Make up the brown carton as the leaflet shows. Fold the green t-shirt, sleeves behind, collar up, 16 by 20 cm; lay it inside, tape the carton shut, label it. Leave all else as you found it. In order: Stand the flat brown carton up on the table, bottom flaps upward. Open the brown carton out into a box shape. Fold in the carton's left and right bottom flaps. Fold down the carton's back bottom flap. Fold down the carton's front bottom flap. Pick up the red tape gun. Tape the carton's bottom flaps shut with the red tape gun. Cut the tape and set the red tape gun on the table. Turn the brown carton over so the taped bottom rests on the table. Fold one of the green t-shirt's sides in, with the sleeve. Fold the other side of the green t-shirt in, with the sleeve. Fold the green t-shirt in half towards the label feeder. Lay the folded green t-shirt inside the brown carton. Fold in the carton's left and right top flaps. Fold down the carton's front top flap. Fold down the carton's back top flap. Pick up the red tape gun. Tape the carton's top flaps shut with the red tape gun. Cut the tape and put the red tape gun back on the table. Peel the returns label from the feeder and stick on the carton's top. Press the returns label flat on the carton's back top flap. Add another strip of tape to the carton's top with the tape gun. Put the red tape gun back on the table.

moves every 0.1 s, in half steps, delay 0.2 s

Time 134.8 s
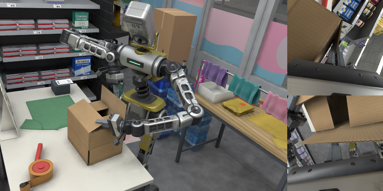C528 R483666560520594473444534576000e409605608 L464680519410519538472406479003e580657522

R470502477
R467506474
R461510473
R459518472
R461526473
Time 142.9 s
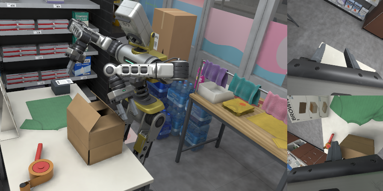C528 R409650592466585460555553565000e404607684 L498650490546577455431500428056e541598507

B501500483
R501500497 L502500499
L504500498 B500500500
B501500498
B501500495
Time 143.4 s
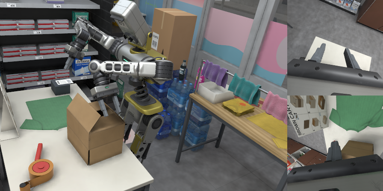C528 R405650601462585463560553560000e408607691 L485650492542577451425500434056e533598505

B501500494
B500500492
B501500491
B501500490
B501500489
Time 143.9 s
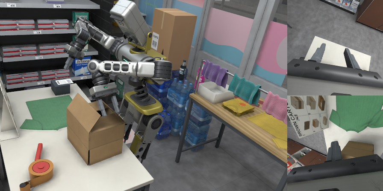C528 R405650603461585464562553558000e409607693 L482650492541577451423500436056e529598505

B501500487
B502500486
B502500486
B501500485
B501500484
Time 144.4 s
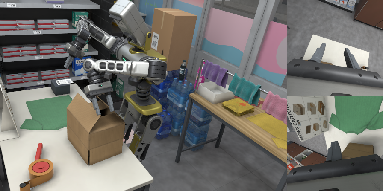C528 R403650608460585466564553555000e412607698 L475650493538577449420500440056e523598504

B502500484
L500500500 B502500483
B502500483
B502500483
B501500483
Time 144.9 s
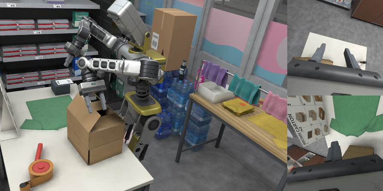C528 R401650614458585468568553551000e416607704 L466650495535577446416500445056e514598503

B501500482
B502500483
B502500483
B502500484
B502500485
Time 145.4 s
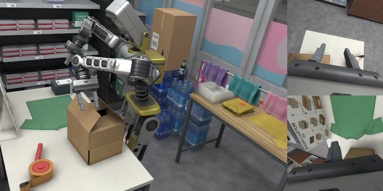C528 R400650621456585471571553546000e421607710 L457650499531577444413500451056e505598503

B501500485
B501500486
B501500487
B501500488
B501500489
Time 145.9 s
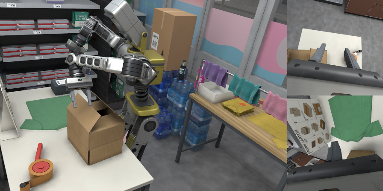C528 R399650627454585474574553542000e425607714 L449650502528577442410500456056e498598503

B501500491
B501500492
B501500493
B501500494
B500500496
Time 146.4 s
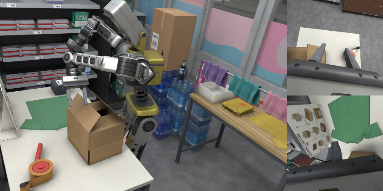C528 R399650631453585475575553539000e428607717 L444650504526577441409500459056e493598503

hold
hold
hold
hold
hold
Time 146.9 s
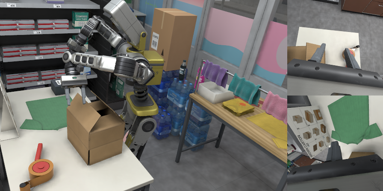C528 R399650632453585476576553539000e428607718 L443650504525577441408500460056e492598503

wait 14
L470526499500504500500
L439554500500508500500
L428566501500510500500
L430564500500510500500
L430562500500510500500
L430562500500510500500
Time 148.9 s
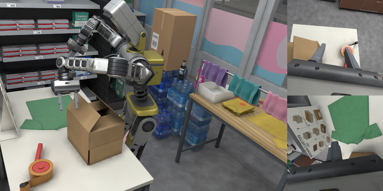C528 R399650632453585476576553539000e428607718 L431661504523577440406500465056e480603507

L428562499501512502500
L428562499501512502500
L430564500500510500500
L434566498500510500500
L451572492
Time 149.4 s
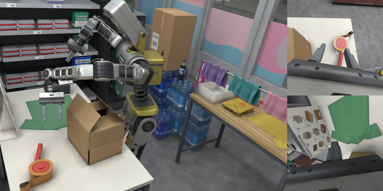C528 R399650632453585476575553539000e428607718 L412678504517577438404501474056e464613515

L471580483
L480586479e483564511
L482588478
L482588478
L483580480
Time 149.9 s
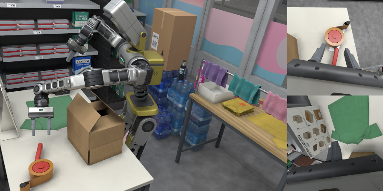C528 R399650632453585476575553539000e428606718 L401700500515577438403501477056e456629521

L489548488
hold
L500500500
hold
hold
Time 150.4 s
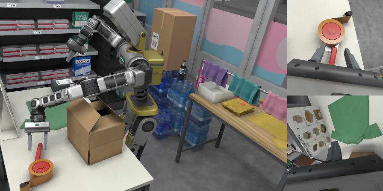C528 R399650632453585476576553539000e428606718 L398713497515577438403501477056e454638525

Le497490504
Le492480511
Le487476518
Le490478516
Le489482517
